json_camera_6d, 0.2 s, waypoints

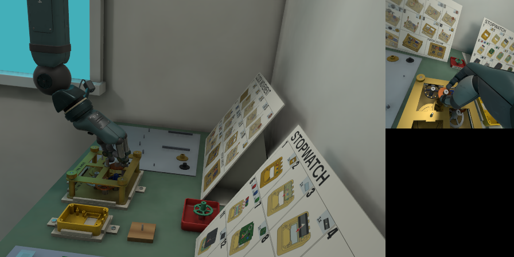R -183 76 798, 6 80 60, 88 24 -41, 10, tips 15 28 124, 15 64 125, 6 43 71. Base. Camera 1230, 10 -94 -33
{"arm": {"position": [-0.183, 0.076, 0.798], "rotation": [0.470, -0.547, 0.692, 0.881, 0.242, -0.407], "gripper": 0.010, "thumb": [0.015, 0.028, 0.124], "index": [0.015, 0.064, 0.125], "middle": [0.006, 0.043, 0.071]}, "base": [0.000, 0.000, 0.000]}

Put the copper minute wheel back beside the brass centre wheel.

{"arm": {"position": [-0.183, 0.077, 0.798], "rotation": [0.469, -0.548, 0.692, 0.881, 0.242, -0.406], "gripper": 0.011, "thumb": [0.015, 0.028, 0.124], "index": [0.015, 0.063, 0.125], "middle": [0.006, 0.043, 0.073]}, "base": [0.000, 0.000, 0.001]}
